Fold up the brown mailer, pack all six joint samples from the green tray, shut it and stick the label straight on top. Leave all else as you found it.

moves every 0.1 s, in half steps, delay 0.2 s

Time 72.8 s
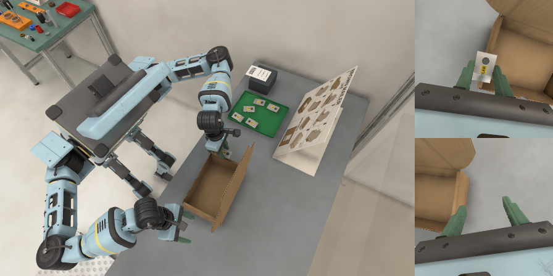C559 R466735297547588493486500401070e369706276 L498737371523597489455500411036e498687455

L465558463498518501500
L482582483e505534479
L494594495e506538488
L499580498500502500500
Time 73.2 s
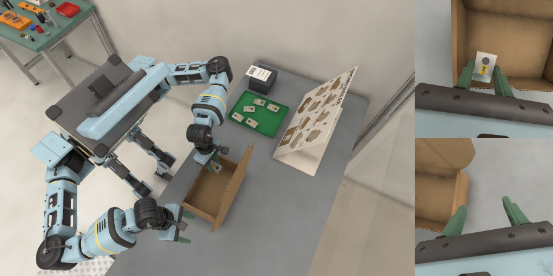C559 R466735297547588493486500401070e369706276 L488746361521597485441500419036e497690444

L500554500500502500510
L500526500500500500508
hold
hold
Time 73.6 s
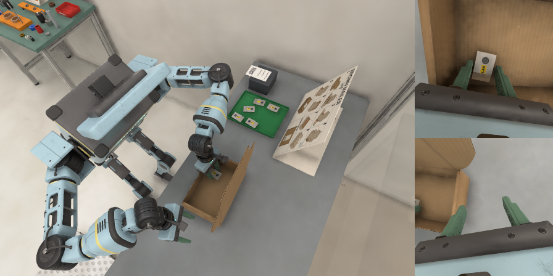C559 R466735297547588493486500401070e369706276 L488761361521597485440500420046e499697442

hold
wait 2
L500468500
L501436502
L502416503
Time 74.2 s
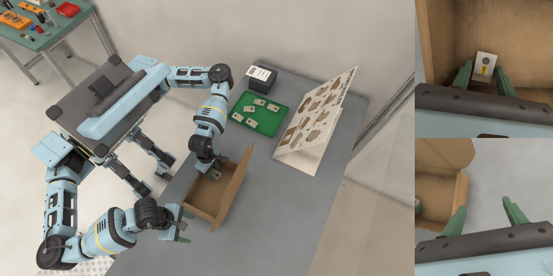C559 R466735297547588493486500401070e369706276 L488761361521597485440500420044e499698442

L504412509500498500508e493454518
L516428528500494500500e497462532
L529452549500488500500e501476549
L540478570500484500500e506492572
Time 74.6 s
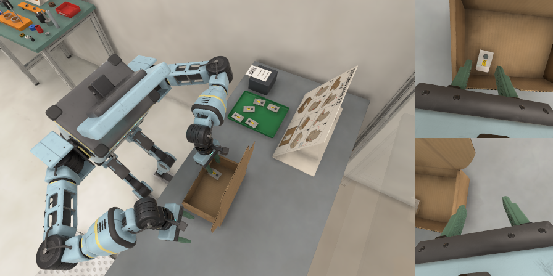C559 R466735297547588493486500401070e369706276 L489743362521597485441500419051e498690444

L546494585500482500500e507504587
L549504593500482500500e504512589
L549508593500482500500e500516590
L549514593500482500500e494518589
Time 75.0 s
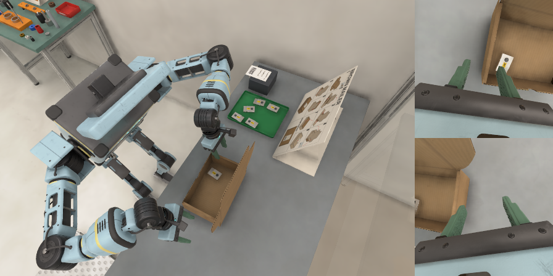C559 R466735297547588493486500401070e369706276 L498739378523597487451500413052e498688459

L548518591502484499500
L548520591502486499500
L548522591501486502500
L548522591501486502500
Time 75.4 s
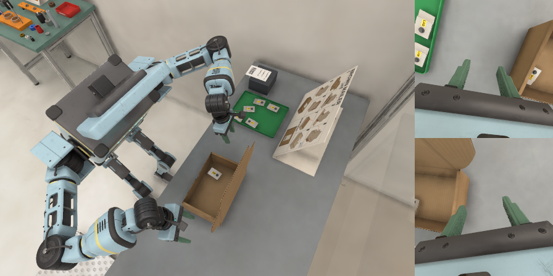C559 R466735297547588493486500401070e369706276 L508742398524596490462500407052e497692478

L548520591500486500500e472522576
L548520591502486499500e468518574
L548520591502486499500
L548520591500486500500
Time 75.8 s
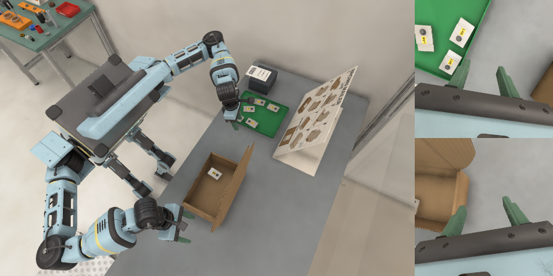C559 R466735297547588493486500401070e369706276 L518746418525597492472499404052e492698496

L548520591500486500500
L548520591500486500500
L545520584500486500500
L527512553
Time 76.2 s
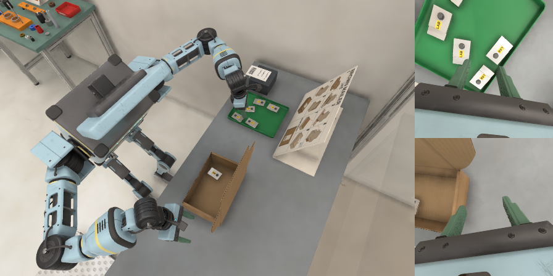C559 R466735297547588493486500401070e369706276 L527750436525597495481499402052e485704510

L509504518502496499500
hold
hold
L499528498
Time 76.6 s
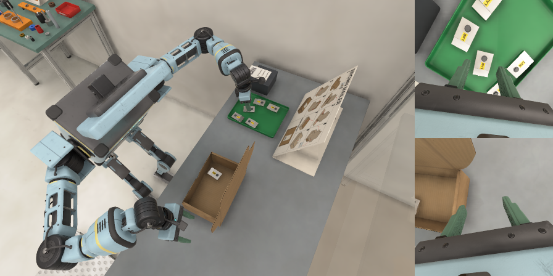C559 R466735297547588493486500401070e369706276 L533753448526597497488500401052e480707516

L500552500500502500500
L500544500
L502518499
hold
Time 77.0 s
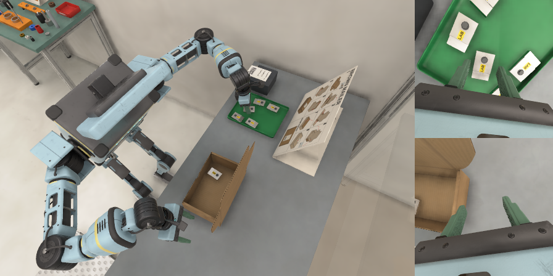C559 R466735297547588493486500401070e369706276 L533760448526597497487500401052e480708516

hold
L500500500500500500460
L500500500500500500460
L500500500500500500460
L498500501500500500464
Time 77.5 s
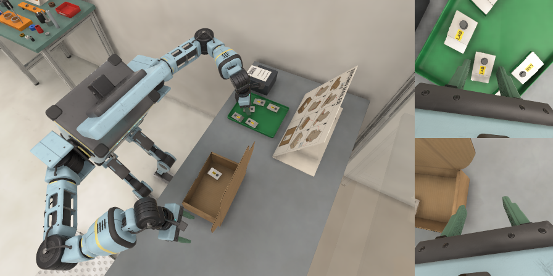C559 R466735297547588493486500401070e369706276 L533761447526597497487500401050e481708516

hold
L500500500
hold
hold
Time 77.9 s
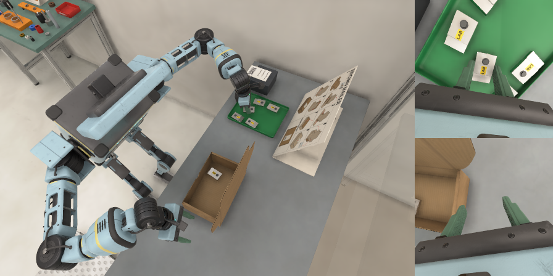C559 R466735297547588493486500401070e369706276 L533761447526597497487500401036e480708516

hold
L497460492
Re499500498 L493426478500502500500e510474487
L482432449500508500500
L472458421501512502500
L466476403501514502500
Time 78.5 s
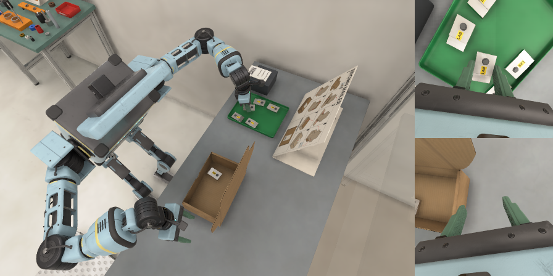C559 R466735297547588493486500401070e369706276 L533753445526597496486500401036e481706514

L465480399500514500500
L465480399499514498500
L464480397500514500500e534470425
L464482397500516500500e531470417
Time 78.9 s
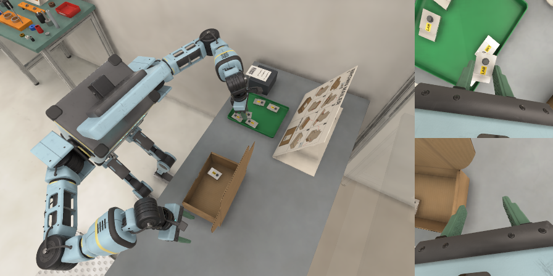C559 R466735297547588493486500401070e369706276 L526746426525597495477500403036e489700502

L465482396500516500500e526470414
L464480397498514501500
L465478399498514501500
L465482399500514500500
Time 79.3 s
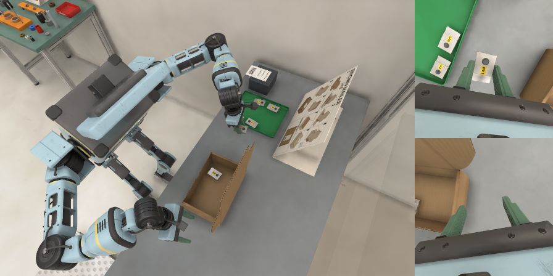C559 R466735297547588493486500401070e369706276 L518742404524597492466501406036e496694485

L464484397499516498500e505480406
L465488396499518498500e500482406
L467492398500518500500e495488406
L466500401498518501500e492498409
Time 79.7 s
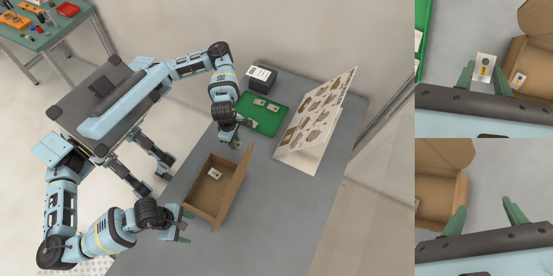C559 R466735297547588493486500401070e369706276 L511738382523597489456501410036e499690464

L467510405497520500500e489504418
L475532426499516498500e491514434
L485554449500510500500e495524454
L494582475e503540478
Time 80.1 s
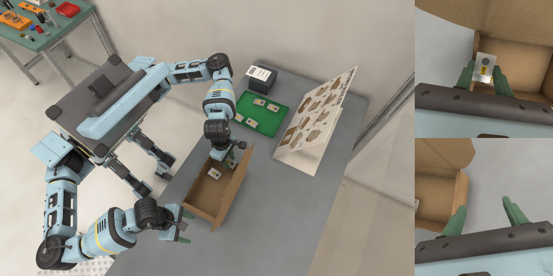C559 R466735297547588493486500401070e369706276 L504738360521597486444500417036e497689445

L498596494e508544494
L498582501
L500552500499502498510
L498528501500502500508
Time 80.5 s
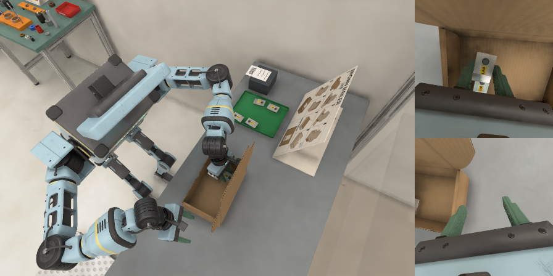C559 R466735297547588493486500401070e369706276 L501754353520597485440500420036e497696438

hold
hold
hold
hold
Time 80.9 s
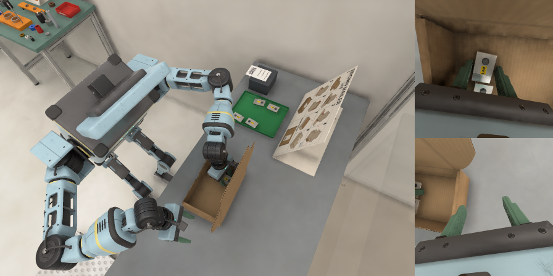C559 R466735297547588493486500401070e369706276 L501761354521597485440500420044e498700438

L500466500
L501432502
L502410503500502500500
L506410511500506500523e495456516
L511430524500514500500e499464533
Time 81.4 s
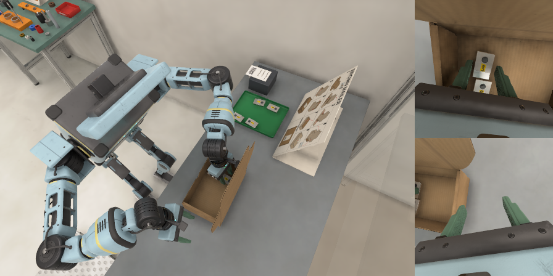C559 R466735297547588493486500401070e369706276 L501754354521597485440500420044e498697438

L516458538500522500500
L520480550500530500500
L523494558500534500500
L525502561500536500500
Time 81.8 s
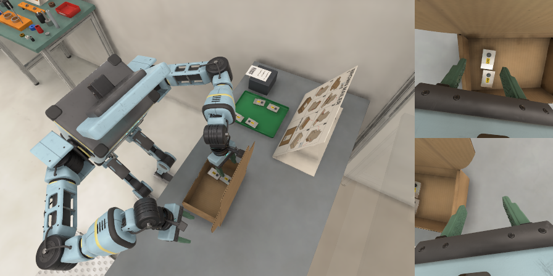C559 R466735297547588493486500401070e369706276 L503740357520597483434500425067e498690445

L525502561500538500500
L526506563501538502500e502512570
L528508561501538502500
L528510561500538500500
